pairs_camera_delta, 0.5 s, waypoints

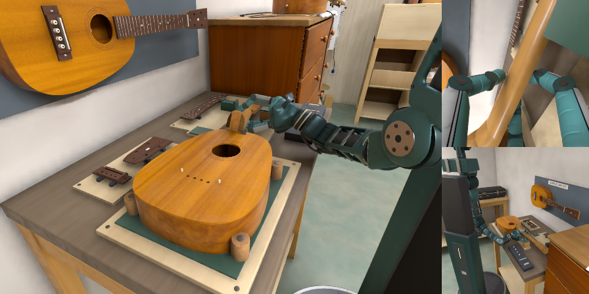R 63 -83 731, -87 3 49, 13 98 18, 31, tips 0 -25 152, 19 11 153, -22 13 152. Base. Camera 343, -2 -87 -50

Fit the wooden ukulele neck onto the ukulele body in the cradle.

position x=+0 y=+0 z=+0 grip=-11 thumb thumb_x=+0 thumb_y=+2 thumb_z=+0 index index_x=-8 index_y=-5 index_z=+0 middle middle_x=+6 middle_y=-3 middle_z=+0 | base forward=+0 left=+0 turn_left=-0.1
